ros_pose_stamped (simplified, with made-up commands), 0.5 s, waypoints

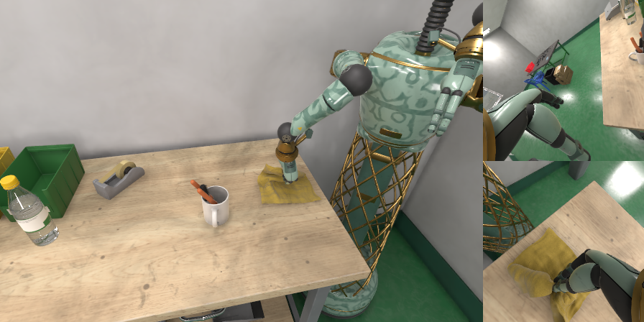R 291 -240 888, -53 -39 -75, 51 57 -65, 0, tips 11 33 106, 17 41 105, 4 40 106. L 326 74 1216, 0 0 -100, -100 0 0, 81, tips 13 10 103, 18 -89 104, 3 -89 105. Camera 963 15 1495, -66 -43 -62, -55 84 1
right_pose: {position: {x: 0.2915, y: -0.2403, z: 0.8876}, orientation: {x: -0.354, y: -0.867, z: 0.300, w: 0.181}}
right_gripper: {position: 0.0000}
right_thumb: {thumb_x: 0.0113, thumb_y: 0.0330, thumb_z: 0.1059}
right_index: {index_x: 0.0169, index_y: 0.0410, index_z: 0.1051}
right_middle: {middle_x: 0.0038, middle_y: 0.0403, middle_z: 0.1061}
left_pose: {position: {x: 0.3257, y: 0.0739, z: 1.2159}, orientation: {x: 0.708, y: -0.706, z: -0.001, w: 0.001}}
left_gripper: {position: 0.0806}
left_thumb: {thumb_x: 0.0127, thumb_y: 0.0103, thumb_z: 0.1033}
left_index: {index_x: 0.0178, index_y: -0.0890, index_z: 0.1043}
left_middle: {middle_x: 0.0035, middle_y: -0.0895, middle_z: 0.1053}

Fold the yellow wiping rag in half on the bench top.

right_pose: {position: {x: 0.2946, y: -0.2387, z: 0.8840}, orientation: {x: -0.342, y: -0.878, z: 0.290, w: 0.171}}
right_thumb: {thumb_x: 0.0134, thumb_y: 0.0497, thumb_z: 0.1005}
right_index: {index_x: 0.0164, index_y: 0.0310, index_z: 0.1008}
right_middle: {middle_x: 0.0042, middle_y: 0.0343, middle_z: 0.1034}
left_pose: {position: {x: 0.3255, y: 0.0738, z: 1.2159}, orientation: {x: 0.708, y: -0.706, z: -0.002, w: 0.000}}
